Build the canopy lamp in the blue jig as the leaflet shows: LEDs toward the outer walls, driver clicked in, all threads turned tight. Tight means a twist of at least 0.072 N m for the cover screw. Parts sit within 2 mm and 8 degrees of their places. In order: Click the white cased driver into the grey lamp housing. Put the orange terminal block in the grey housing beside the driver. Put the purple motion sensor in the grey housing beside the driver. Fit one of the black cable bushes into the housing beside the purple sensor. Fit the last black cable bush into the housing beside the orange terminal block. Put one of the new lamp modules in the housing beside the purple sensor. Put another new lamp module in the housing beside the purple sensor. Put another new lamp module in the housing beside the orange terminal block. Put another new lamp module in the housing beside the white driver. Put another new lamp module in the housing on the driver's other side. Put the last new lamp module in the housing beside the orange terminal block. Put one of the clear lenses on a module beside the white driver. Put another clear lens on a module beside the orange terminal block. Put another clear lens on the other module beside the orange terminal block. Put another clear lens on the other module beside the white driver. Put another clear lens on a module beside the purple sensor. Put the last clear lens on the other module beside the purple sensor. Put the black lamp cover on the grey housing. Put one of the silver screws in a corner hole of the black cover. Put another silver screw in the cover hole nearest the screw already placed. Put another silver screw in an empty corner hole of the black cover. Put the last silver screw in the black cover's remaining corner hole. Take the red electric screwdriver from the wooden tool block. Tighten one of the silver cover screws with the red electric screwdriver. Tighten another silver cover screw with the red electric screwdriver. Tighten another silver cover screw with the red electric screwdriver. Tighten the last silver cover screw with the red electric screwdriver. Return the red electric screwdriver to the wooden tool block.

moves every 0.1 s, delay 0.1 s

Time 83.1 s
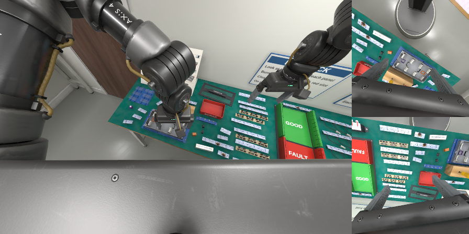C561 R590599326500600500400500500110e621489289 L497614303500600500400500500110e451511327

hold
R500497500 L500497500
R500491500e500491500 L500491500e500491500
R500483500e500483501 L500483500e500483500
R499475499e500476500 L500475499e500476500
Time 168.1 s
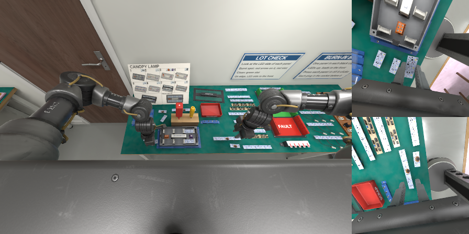C561 R586663313500600500501500400027e637565298 L466678307501600492512492401024e413581328

L550503510506508500500
L534508507504505500500
L518512504503503500500
L505510501
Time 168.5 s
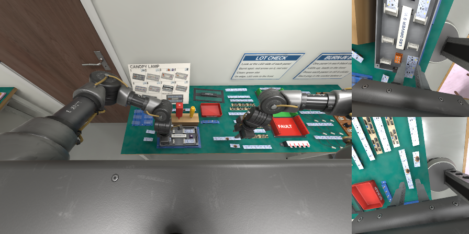C561 R586663313500600500501500400027e637565298 L485680311499600499501499400024e433584329

L500504500
hold
hold
hold
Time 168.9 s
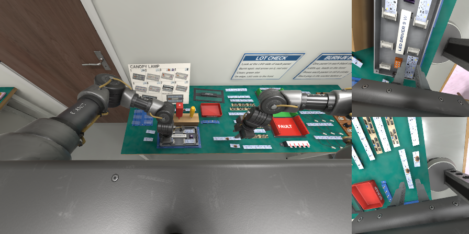C561 R586663313500600500501500400027e638565298 L487683311500600500500500400024e436585329

L500512500
L499522500
L499521500
L500512500
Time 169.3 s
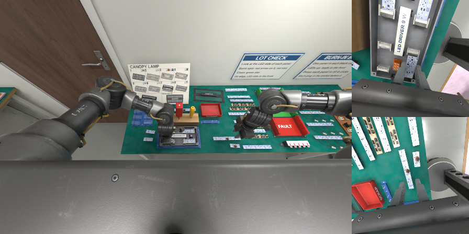C561 R586663313500600500501500400027e638565298 L486687311499600500500500400024e435588327

L501508500
L500507500
L499504500
hold
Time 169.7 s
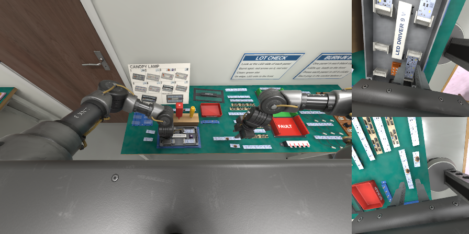C561 R586663313500600500501500400027e638565298 L486691311500600500500500400024e436591326

hold
L499503500500499500510
L499503500500499500503
hold
hold
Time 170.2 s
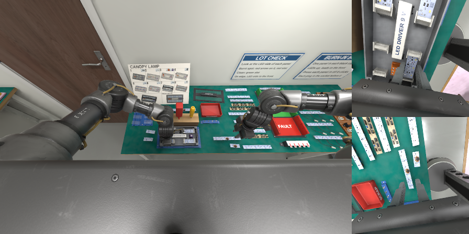C561 R586663313500600500501500400027e638565298 L486691312500600501501501400027e436591326

L499502499
L499502499499500500500
hold
L499501499
L499498499
L499487499
L499475500499500500509
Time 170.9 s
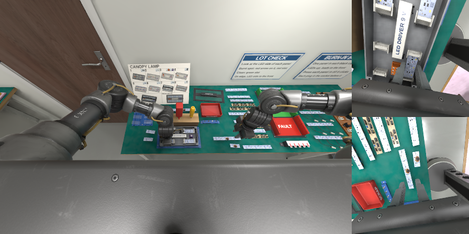C561 R586663313500600500501500400027e638565298 L486691311500600500501500400027e436591326

L495469504499501500500
L487470508498502500500
L475479514496503500500
L466490520494504500500
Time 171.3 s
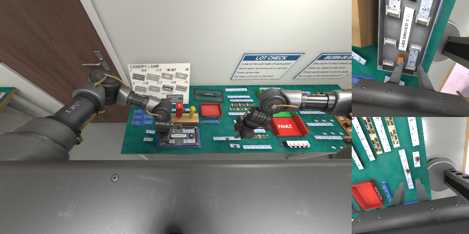C561 R586663313500600500501500400027e637565298 L482679313500600498499498400036e432583330

L460497523494505500500
L458499525494505500500
L458499524493505501500
L460499524493505501500
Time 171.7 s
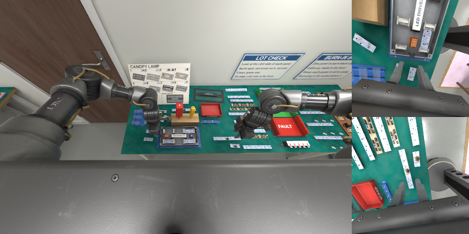C561 R586663313500600500501500400027e638565298 L467677323499599490492490401036e417577330

L468502519495504500500
L479505512497503500500
L489505505
L496503502
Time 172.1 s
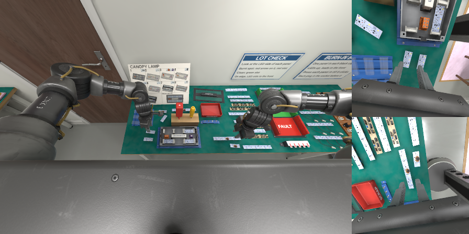C561 R586663313500600500501500400027e638565298 L455679329498599483487483402036e409574329

hold
hold
hold
L499518499
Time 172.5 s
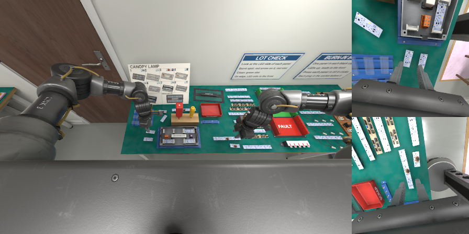C561 R586663313500600500501500400027e638565298 L455679330498599483487483402036e409575329

L499535499501501500500
L499538498
L500528500
L500516500500500500500
